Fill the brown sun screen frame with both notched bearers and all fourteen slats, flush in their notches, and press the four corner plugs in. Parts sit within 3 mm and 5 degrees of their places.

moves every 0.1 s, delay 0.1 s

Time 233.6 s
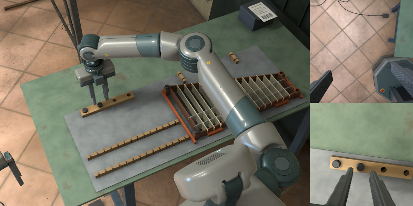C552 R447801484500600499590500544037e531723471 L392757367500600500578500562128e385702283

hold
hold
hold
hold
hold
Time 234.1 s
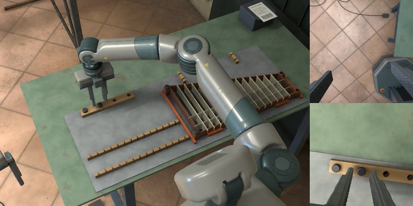C552 R446803485500600500590500544037e530725470 L392757367500600500578500562128e385702283

hold
R502499500
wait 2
R502503500
R502506500
R502510500
R502510500
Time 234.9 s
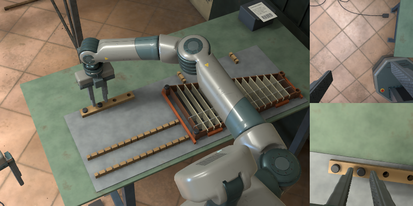C552 R446804485500600500590501544037e530726471 L392757367500600500578500562128e385703283

R502510500
R501507499
R501504499
hold
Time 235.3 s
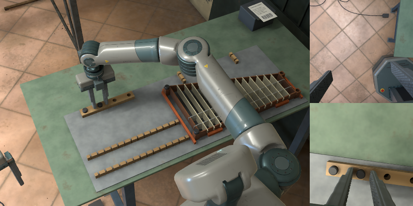C552 R446807485500600500590501544037e530728471 L392757367500600500578500562128e385703283

R502500500
R502500500500500500464
hold
hold
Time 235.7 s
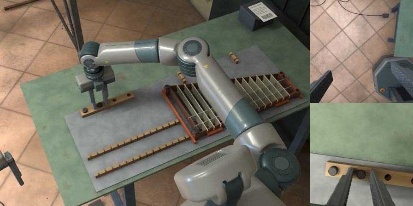C552 R446808485500600500590500544022e530728471 L392757367500600500578500562128e385703283

hold
R501497500
R501495500
R501490500
R502485499
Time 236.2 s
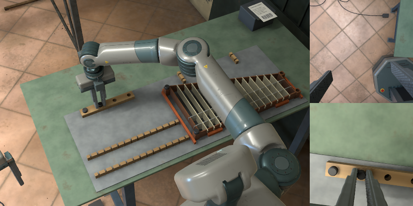C552 R446808485500600500590500544019e530728471 L392757367500600500578500562128e385703283

R507475500
R515462502
R530457506
R549462510
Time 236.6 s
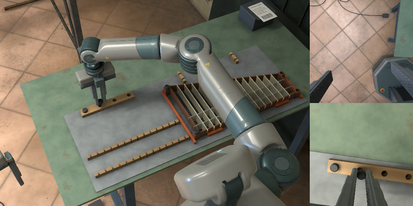C552 R447802485500600500590500544019e532724471 L392757367500600500578500562128e385703283

R564474512
R573486514
R577494514
R578498515
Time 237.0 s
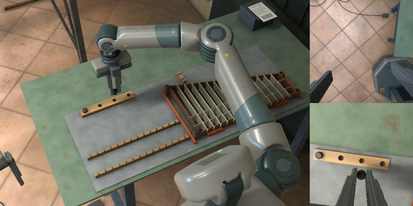C552 R464792489499600500590501544019e549718477 L392757367500600500578500562128e385703283

R578499515e571499509
R578499515
R578499515
R578501514
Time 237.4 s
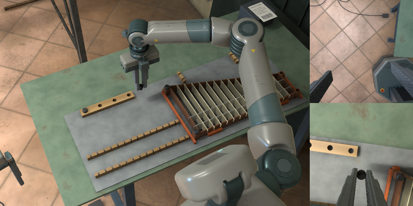C552 R488791494499600500590501544019e573717481 L392757367500600500578500562128e385702283

R578500515
R578500515
R578499515e565507488
R577499514e563507485
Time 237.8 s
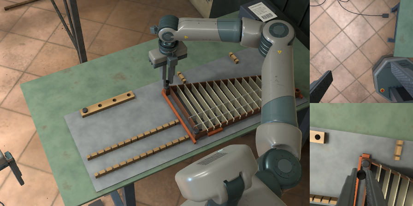C552 R512791499499600500590501544019e596719480 L393757367500600500578500562128e385702283

R577499514e561507482
R577499514
R577500514
R577499514
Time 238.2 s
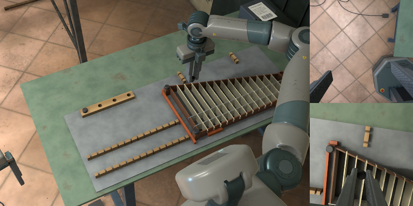C552 R537791505499600500590501544019e617722474 L393757367500600500578500562128e385702283

R577499514
R577499514
R577500514
R577500514
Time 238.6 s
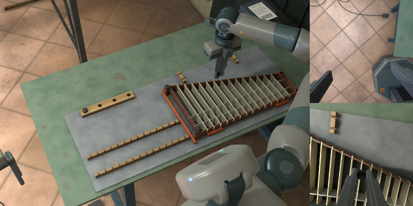C552 R561791510499600500590501544019e635727466 L393757367500600500578500562128e385702283

R577499514
R577499514
R577499515
R577499514
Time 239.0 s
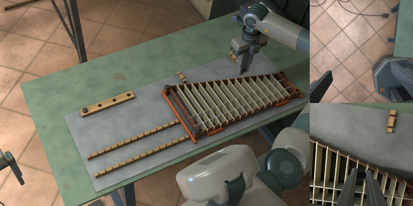C552 R585791515499600500590501544019e648732457 L393757367500600500578500562128e385702283

R576500514
R575502513
R568506512
R558512510
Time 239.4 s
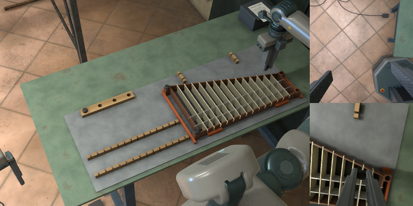C552 R609792520499600499590501544019e656736450 L393757367500600500578500562128e385702283

R542516507
R525518504
R512515501
hold
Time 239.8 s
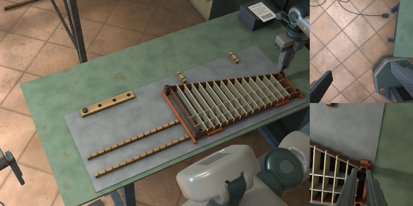C552 R624796523499600499590501544019e659738446 L393757367500600500578500562128e385702283

R501503499
hold
hold
R500499499
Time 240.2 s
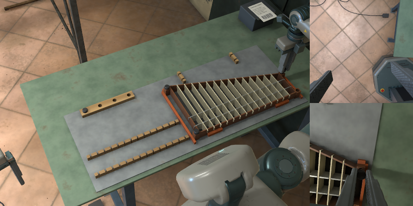C552 R625799523500600500590500544019e660738446 L393757367500600500578500562128e385702283

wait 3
R498498498
hold
R498498498
hold
hold
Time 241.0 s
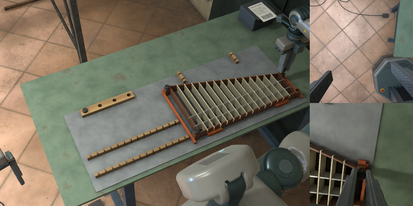C552 R625799523500600500590500544019e660738446 L393757367500600500578500562128e385702283

hold
R499500499
R499501499
R499503499
R499503499
R500505499
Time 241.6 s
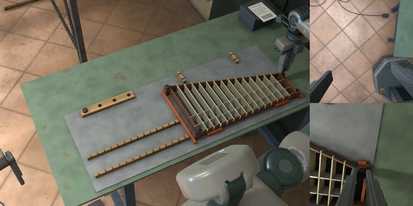C552 R625800523500600500590500544019e660738446 L393757367500600500578500562128e385702283

R500507499
R499509499
R499511499
R499511499
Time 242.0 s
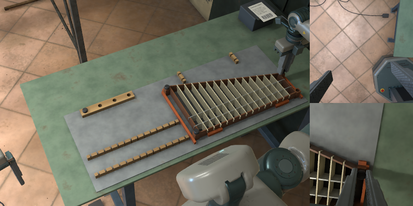C552 R625801523500600500590500544019e660738446 L393757367500600500578500562128e385702283

R499511499500500501500
R500511499
hold
R500504499
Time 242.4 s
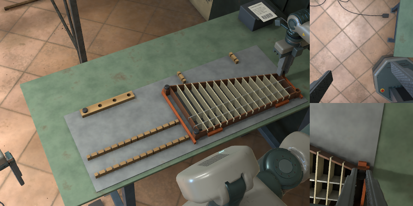C552 R625803523500600500590500544019e660738446 L393757367500600500578500562128e385702283

R500500499
R499498499
R499496499
R499495499
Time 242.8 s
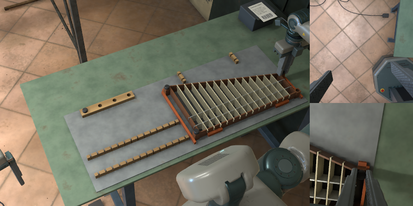C552 R625803523500600500590500544019e660738446 L393757367500600500578500562128e385703283

hold
hold
hold
R499495498501500500518
hold
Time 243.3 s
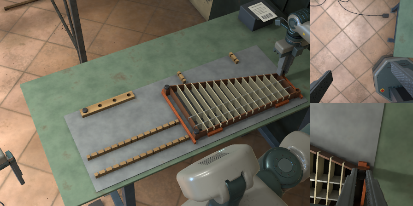C552 R625803523499600500590501544019e660738446 L393757367500600500578500562128e385702283

R500497498
hold
R500494499
R498483498
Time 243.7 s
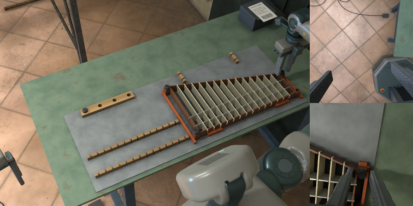C552 R625802523499600500590500544037e660738445 L393757367500600500578500562128e385702283

R487474496
R472471492
R454475489
R441483486
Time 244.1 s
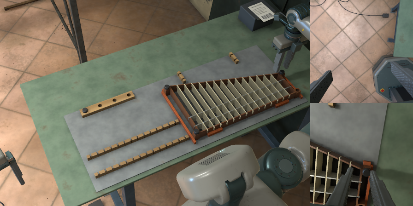C552 R620795522499600501590500544037e659737446 L393757367500600500578500562128e385702283

R433490484
R429495482
R427497481
R427498481
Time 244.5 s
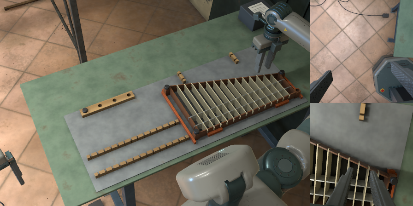C552 R599792518500600501590500544037e654735451 L393757367500600500578500562128e385702283

R427499482e468489527
R427499482e464487529
R427499482
R427498482
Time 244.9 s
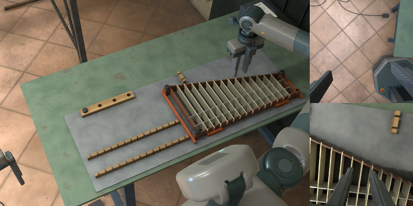C552 R576792512500600501590500544037e645733459 L393757367500600500578500562128e385702283

R427499482
R427499482
R427499482e449489527
R427499482
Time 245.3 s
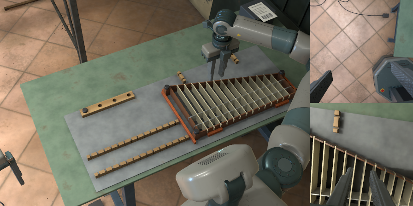C552 R556792507500600500590500544037e632729468 L393757367500600500578500562128e385702283

R427499482
R428499482
R428499482
R428499483e435491517
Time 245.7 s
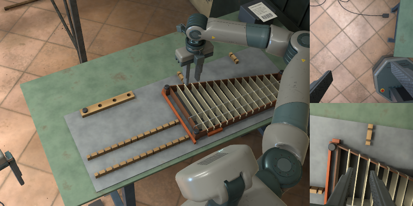C552 R530792501500600500590500544037e614726476 L393757367500600500578500562128e385702283

R427499483
R427498483
R427499482
R428499482
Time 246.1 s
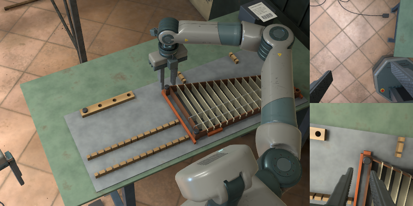C552 R507792496500600500590500544037e594723481 L393757367500600500578500562128e385702283

R428499482
R428499483
R428499483
R428499483e426497489
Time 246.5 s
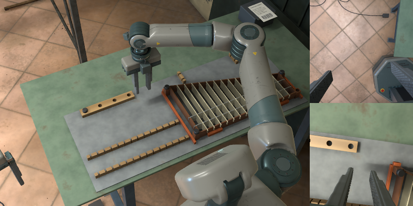C552 R484792490500600500590500544037e572723482 L392757367500600500578500562128e385702283

R428499482
R428499483
R428499482
R428500483
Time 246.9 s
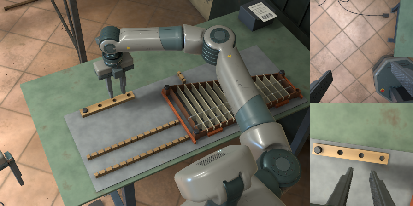C552 R461792485500600500590500544037e549722477 L392757367500600500578500562128e385703283

R432506484
R438515485
R451524488
R467529492
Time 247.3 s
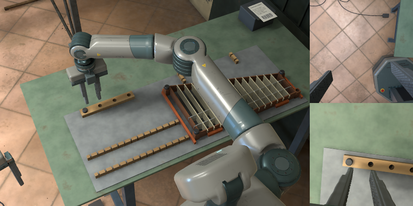C552 R439794479500600499590500544037e526724468 L392757367500600500578500562128e385703283

R483527496
R493518499
hold
hold
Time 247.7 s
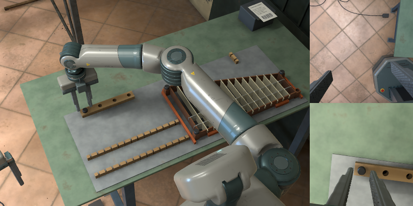C552 R432802478500600500590500544037e517730463 L392757367500600500578500562128e385702283

hold
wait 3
R503499500
R504499500
hold
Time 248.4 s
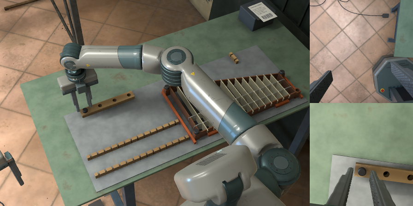C552 R432803478499600500590500544037e517730463 L392757367500600500578500562128e385703283

hold
hold
hold
R501503500
R502506500
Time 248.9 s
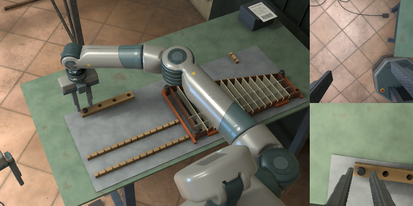C552 R433803478499600500590500544037e517730463 L392757367500600500578500562128e385703283

R502510499
R502511499
R501511499
R501508500
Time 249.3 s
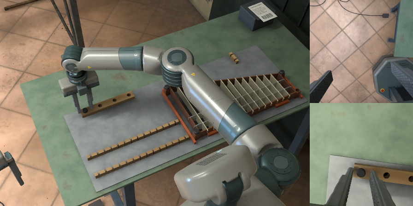C552 R433806478500600500590500544037e517732463 L392757367500600500578500562128e385703283

R501505500
hold
hold
R502499499500500500464
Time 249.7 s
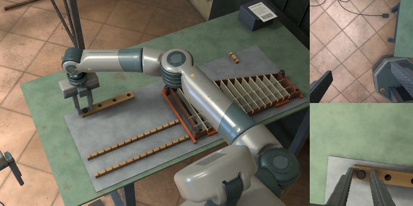C552 R433808478499600500590500544037e517733463 L392757367500600500578500562128e385703283

hold
hold
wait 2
R501497500
R501494500
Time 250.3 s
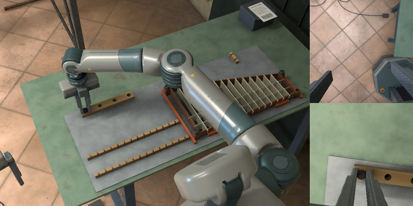C552 R433808478500600500590500544019e517733463 L392757367500600500578500562128e385703283

R501490500
R503485500
R512473500
R525463502
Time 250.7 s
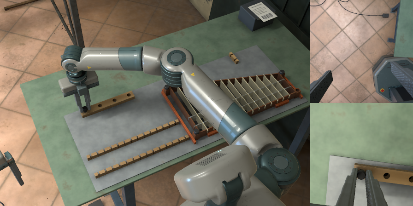C552 R433805478500600500590500544019e517732463 L392757367500600500578500562128e385703283

R543463504
R559471505499500500500
R570484507
R575492507
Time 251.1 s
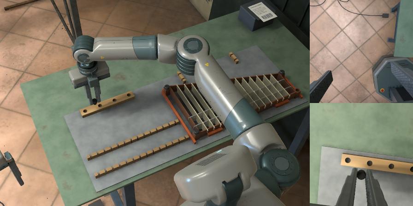C552 R446795480499600501590501544019e529725470 L392757367500600500578500562128e385703283

R577497507
R578499507
R578500507e571497515
R578500507
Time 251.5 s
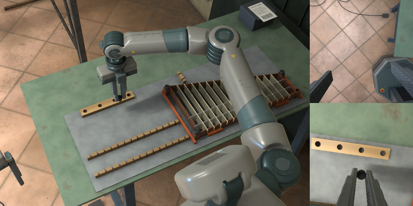C552 R469793482499600500590501544019e552723478 L392757367500600500578500562128e385703283

R578500507
R578500507
R578500507
R578500507
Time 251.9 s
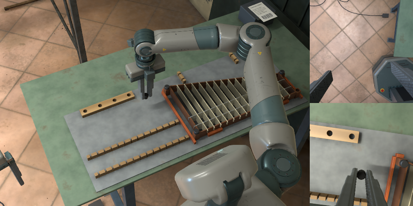C552 R490793485499600500590501544019e576723482 L392757367500600500578500562128e385703283

R578500507
R577500507
R577500507e569506484
R577499507e568505480
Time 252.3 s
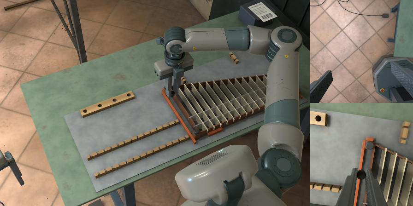C552 R517794488499600500590501544018e600725480 L393757367500600500578500562128e385703283

R577499506
R576499506
R576499506
R576499507
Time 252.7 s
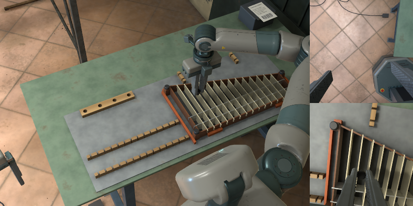C552 R541794490499600500590501544018e622727473 L393757367500600500578500562128e385703283

R576500507
R576500506
R576499506
R576499506
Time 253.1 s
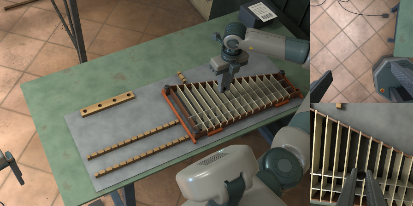C552 R562794493499600500590501544018e642732462 L393757367500600500578500562128e385703283

R576499507
R577500507
R576499507
R576499506
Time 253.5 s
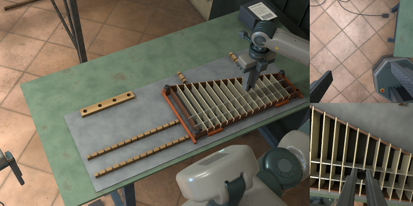C552 R589794496499600500590501544018e657736449 L393757367500600500578500562128e385703283

R576499506e527514462
R576499506e524515465
R575500506e520514469
R572502506e517511472
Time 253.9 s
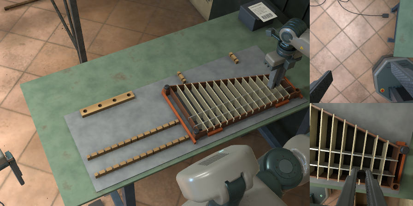C552 R613794499499600500590501544018e667741436 L393757367500600500578500562128e385702283

R564504505e513509477
R553507504
R536511502
R521513501
